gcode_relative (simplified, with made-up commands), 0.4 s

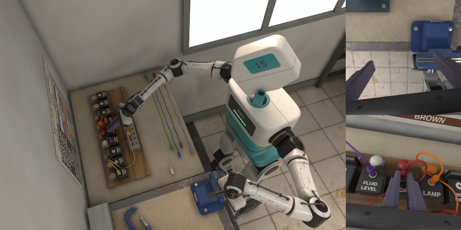R 707 -410 69, 71 -11 -70, -15 -99 1, 13. L 399 300 281, 0 0 -100, 0 -100 0, 128. Base. Camera 742 540 1576, -22 -48 -85, -89 45 -2

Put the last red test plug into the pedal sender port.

T1 G91 G1 X0.0 Y0.0 Z0.0 A0.0 B0.1 C0.0 S27.6
